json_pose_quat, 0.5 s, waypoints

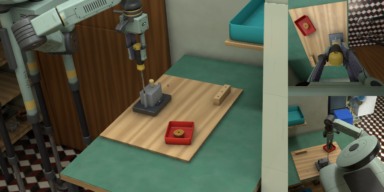R 626 -45 259, 1 0 -100, -99 12 -1, 31. Base. Camera 1503 -1283 1008, -49 70 -52, 85 52 -11
{"arm": {"position": [0.626, -0.045, 0.259], "rotation": [0.002, -0.663, 0.749, -0.002], "gripper": 0.031}, "base": [0.000, 0.000, 0.000]}

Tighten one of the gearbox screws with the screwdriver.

{"arm": {"position": [0.627, -0.045, 0.266], "rotation": [0.001, -0.712, 0.703, -0.001], "gripper": 0.000}}
